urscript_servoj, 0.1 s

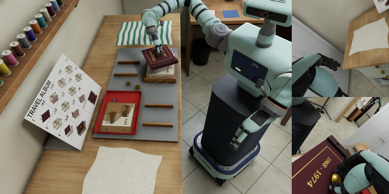R joints 97 124 -92 110 -62 88 78, 332 -428 1052, -1 3 -100, 29 96 2, 16, tips 12 24 105, 20 52 106, 5 53 105. L joints 104 83 -56 107 123 -108 85, 497 259 1205, 0 0 -100, -100 0 0, 81, tips 13 10 103, 18 -89 104, 3 -90 105. Torso joints 224. Base. Camera 903 391 1798, -32 -58 -75, -82 56 -8
servoj([1.6876, 2.1709, -1.6078, 1.9118, -1.0866, 1.5431, 1.3626]) # right
rq_move(204) # right
set_thumb([0.012, 0.024, 0.105]) # right
set_index([0.020, 0.052, 0.106]) # right
set_middle([0.005, 0.053, 0.105]) # right
servoj([1.8105, 1.4540, -0.9834, 1.8752, 2.1470, -1.8933, 1.4778]) # left
rq_move(0) # left
set_thumb([0.013, 0.010, 0.103]) # left
set_index([0.018, -0.089, 0.104]) # left
set_middle([0.003, -0.090, 0.105]) # left
set_torso([0.224])
set_base([0.000, 0.000, 0.0000])

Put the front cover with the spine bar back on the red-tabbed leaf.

servoj([1.7251, 2.2401, -1.6296, 1.9799, -1.0902, 1.4400, 1.5500]) # right
rq_move(251) # right
set_thumb([0.015, 0.044, 0.097]) # right
set_index([0.018, 0.041, 0.102]) # right
set_middle([0.004, 0.043, 0.101]) # right
